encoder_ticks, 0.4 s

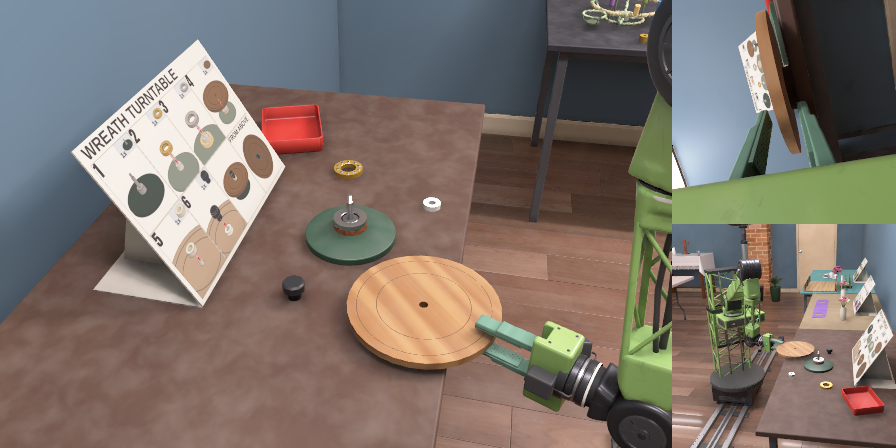R joints 10 57 135 -35 -100 -97, 824 -1 19, 91 41 -1, -1 0 -100, 34. Torso joints 568. Base. Camera 338 467 702, 71 -36 -60, -47 -88 -3
2167,2702,3582,1644,914,945,34,568,0,0,2048

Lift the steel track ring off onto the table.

2213,2681,3655,1587,886,897,34,568,0,0,2048
